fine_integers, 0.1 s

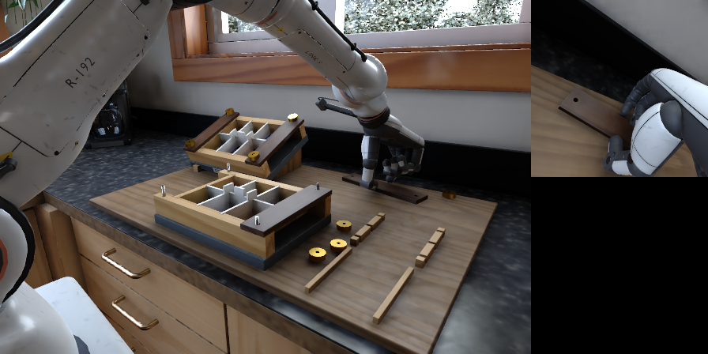R 832 -7 22, 0 0 -100, 99 -12 0, 26, tips 23 34 155, 23 99 157, 9 62 105, -14 57 93, -30 56 85. Base. Camera 76 -392 334, 65 68 -33, 72 -70 -3
83242,-704,2194,23526,20765,4,2551,2301,3375,15505,2336,9929,15703,884,6183,10538,-1385,5685,9328,-3000,5564,8474,0,0,0

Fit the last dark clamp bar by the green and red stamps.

83251,-703,2202,23525,20767,5,2235,2392,3521,15497,2436,9429,15603,886,6211,10495,-1386,5686,9309,-3042,5563,8500,-10,-16,0
